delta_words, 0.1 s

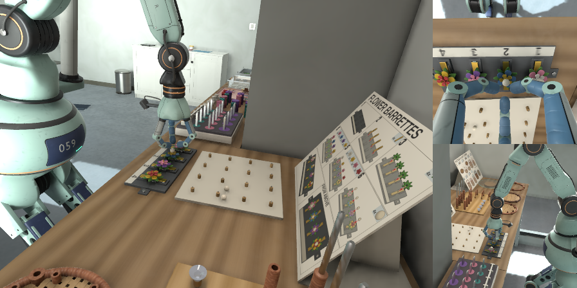R -98 329 700, 1 100 -1, 70 0 72, 20, tips 0 -18 133, 16 9 133, -15 9 132. Base. Camera 383, 3 41 91, 100 -8 0

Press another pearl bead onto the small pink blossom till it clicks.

R right 27 up 21 near 25 cw 7 open 4t500498500i501501500m498501501
